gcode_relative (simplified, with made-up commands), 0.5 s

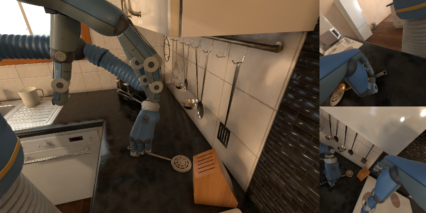R 650 -239 480, 0 0 -100, 100 0 0, 154, tips 26 -17 196, 37 167 199, 7 168 200, -22 168 194. L 714 39 24, -6 5 -100, 42 91 2, 0, tips 29 -55 176, 33 -89 179, 11 -71 102, -18 -68 90. Camera 694 -569 611, 18 86 -48, 97 -22 -2

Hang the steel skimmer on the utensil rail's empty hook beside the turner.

T1 G91 G1 X-0.5 Y-0.3 Z0.2
T2 G91 G1 X-49.2 Y-85.3 Z49.2 A5.2 B10.0 C21.9 S0.0
